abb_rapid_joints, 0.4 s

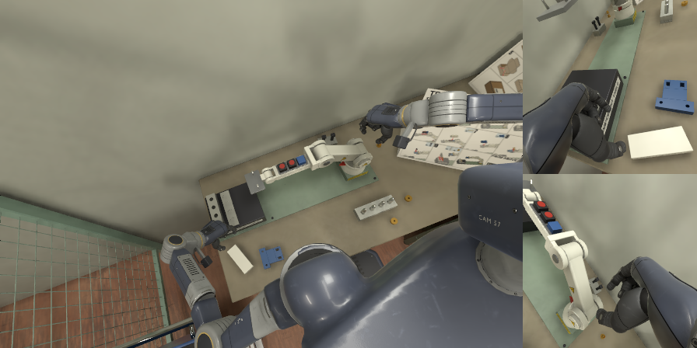R joints 59 86 -87 129 61 -68 48, 404 -128 363, 0 0 -100, 91 42 0, 21, tips 15 22 124, 15 72 126, 7 43 74, -10 40 66, -22 39 60. L joints 94 55 -95 63 99 -79 -84, 326 424 110, -21 -15 -97, -58 81 0, 36, tips 15 -12 125, 15 -82 126, 6 -43 74, -10 -41 66, -22 -39 59. Torso joints 708. Base. Camera 98 245 1065, 41 -3 -91, -34 -93 -13
T_ROB_R: MoveAbsJ [59.1,86.0,-87.3,128.5,61.5,-68.4,48.2], vmax, fine, tool0;
T_ROB_R: g_MoveTo 21.2;
T_ROB_R: Set_thumb [15.1,21.7,124.3];
T_ROB_R: Set_index [14.8,72.3,125.8];
T_ROB_R: Set_middle [6.6,43.5,74.0];
T_ROB_R: Set_ring [-9.8,40.3,65.9];
T_ROB_R: Set_little [-21.6,39.0,59.7];
T_ROB_L: MoveAbsJ [94.0,54.6,-95.2,63.1,99.2,-79.5,-84.0], vmax, fine, tool0;
T_ROB_L: g_MoveTo 35.6;
T_ROB_L: Set_thumb [14.8,-11.9,124.7];
T_ROB_L: Set_index [14.6,-81.6,125.9];
T_ROB_L: Set_middle [6.4,-43.3,73.8];
T_ROB_L: Set_ring [-9.8,-40.7,65.6];
T_ROB_L: Set_little [-21.8,-39.4,59.2];
Set_torso [707.7];
Set_base [0.0,0.0,0.0];

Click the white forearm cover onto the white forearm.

T_ROB_R: MoveAbsJ [59.1,85.9,-87.6,128.5,61.2,-68.3,48.3], vmax, fine, tool0;
T_ROB_R: g_MoveTo 21.0;
T_ROB_R: Set_thumb [15.0,21.8,124.3];
T_ROB_R: Set_index [14.6,71.9,125.7];
T_ROB_R: Set_middle [6.5,43.7,73.4];
T_ROB_R: Set_ring [-9.8,40.4,65.7];
T_ROB_R: Set_little [-21.4,39.0,59.7];
T_ROB_L: MoveAbsJ [96.6,51.8,-102.2,58.2,96.9,-81.7,-100.5], vmax, fine, tool0;
T_ROB_L: Set_thumb [14.8,-11.6,124.7];
T_ROB_L: Set_index [14.6,-81.8,125.9];
T_ROB_L: Set_middle [6.4,-43.3,73.9];
T_ROB_L: Set_ring [-9.9,-40.6,65.0];
T_ROB_L: Set_little [-21.6,-39.4,59.2];
Set_torso [708.8];
